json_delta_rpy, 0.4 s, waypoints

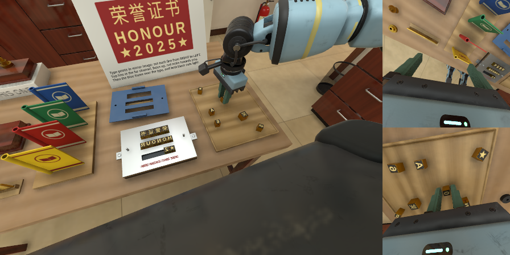R 512 -264 30, 0 -1 -100, 100 7 0, 23. L 450 350 233, 0 0 -100, 20 -98 0, 110. Base. Head -20 58. Camera 200 -24 427, 50 -18 -85, -35 -94 0

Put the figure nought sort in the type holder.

{"right": {"position": {"x": 0.1, "y": 0.3, "z": 0.6}, "rotation": {"roll": 0.0, "pitch": -0.1, "yaw": 0.0}, "grip": 0.11}, "left": {"position": {"x": -0.1, "y": 0.0, "z": 0.1}}, "head": {"pan": 0.1, "tilt": 0.0}}
